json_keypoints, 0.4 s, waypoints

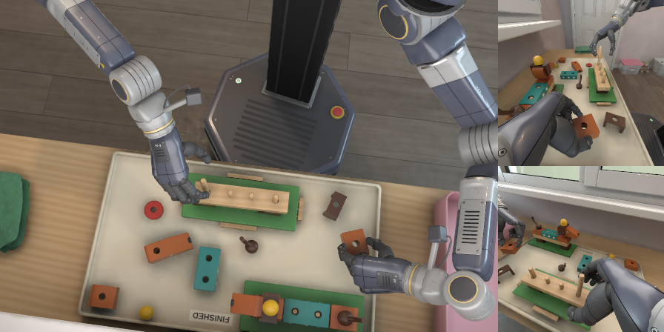R 435 -62 141, -12 49 -86, 97 24 0, 57, tips 15 11 124, 21 82 126, 4 82 126, -13 83 122, -27 85 109. L 456 269 99, -48 -30 -82, -53 85 0, 23, tips 15 -20 124, 14 -73 125, 7 -43 68, -9 -40 60, -21 -40 55. Base. Camera 645 103 1053, -27 -9 -96, -33 94 0
{"right": {"points": [449.4, -120.4, 244.6, 397.7, -71.1, 140.9, 472.1, -52.8, 140.8], "thumb": [15.3, 10.8, 124.4], "index": [20.8, 82.5, 125.9], "middle": [4.2, 82.5, 125.6], "ring": [-12.6, 82.8, 121.6], "little": [-27.4, 84.5, 109.2]}, "left": {"points": [513.9, 305.0, 198.1, 444.5, 287.5, 99.3, 467.3, 250.7, 99.3], "thumb": [14.9, -19.8, 124.1], "index": [14.5, -72.9, 125.2], "middle": [6.6, -43.4, 68.0], "ring": [-9.4, -40.1, 60.3], "little": [-20.9, -39.8, 54.7]}, "base": [0.0, 0.0, 0.000]}

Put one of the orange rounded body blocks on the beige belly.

{"right": {"points": [449.6, -120.5, 244.3, 397.8, -71.2, 140.6, 472.4, -52.9, 140.5], "thumb": [15.3, 10.3, 124.4], "middle": [4.2, 83.0, 125.6], "ring": [-12.5, 83.1, 121.6], "little": [-27.5, 84.7, 109.2]}, "left": {"points": [495.0, 289.1, 231.9, 439.4, 246.9, 133.2, 460.8, 228.1, 133.3], "thumb": [16.3, -41.5, 119.1], "index": [17.5, -51.2, 119.4], "middle": [6.6, -43.4, 65.4], "ring": [-9.4, -40.6, 57.6], "little": [-21.0, -40.8, 52.3]}}
